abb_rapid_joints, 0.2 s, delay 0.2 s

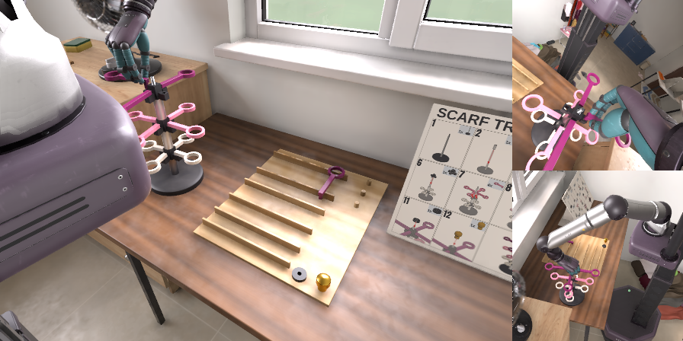R joints -59 64 -23 64 -146 -93 14, 362 381 299, 0 -2 -100, -95 -31 0, 7, tips 16 35 125, 24 56 125, 7 57 125, -10 43 56, -22 42 51. Torso joints 892. Base. Camera 51 -325 563, 55 57 -61, 70 -71 -3
MoveAbsJ [-59.1,64.0,-23.2,64.3,-146.3,-92.6,13.6], vmax, fine, tool0;
g_MoveTo 6.9;
Set_thumb [15.6,34.7,124.7];
Set_index [24.3,56.4,125.5];
Set_middle [7.1,56.9,125.2];
Set_ring [-10.4,43.0,55.5];
Set_little [-22.0,41.6,50.7];
Set_torso [892.4];
Set_base [0.0,0.0,0.0];

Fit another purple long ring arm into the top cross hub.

MoveAbsJ [-59.0,65.1,-23.0,63.9,-146.1,-91.9,13.4], vmax, fine, tool0;
g_MoveTo 0.0;
Set_thumb [18.1,51.5,118.8];
Set_index [22.7,48.8,122.7];
Set_middle [6.2,49.1,121.5];
Set_ring [-10.6,43.4,55.3];
Set_little [-21.4,40.8,51.4];
Set_base [0.0,0.1,0.0];
